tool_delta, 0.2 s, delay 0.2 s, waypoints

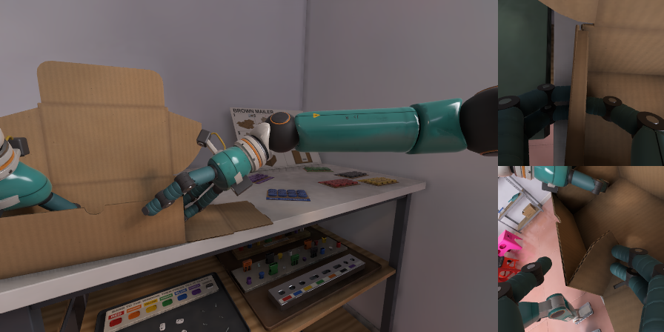R -126 121 295, -79 48 -39, -11 51 86, 70, tips 0 -44 145, 12 44 145, -12 43 145. L -336 160 313, -26 79 56, 92 3 39, 4, tips 0 9 127, 12 -12 130, -12 -12 130. Base. Camera 955, 0 18 98, 100 0 0

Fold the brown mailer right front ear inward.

R502481527506493506499t500500500i500500500m500500501 L488496514501503500496t500492496i500509496m500510496 B500500500
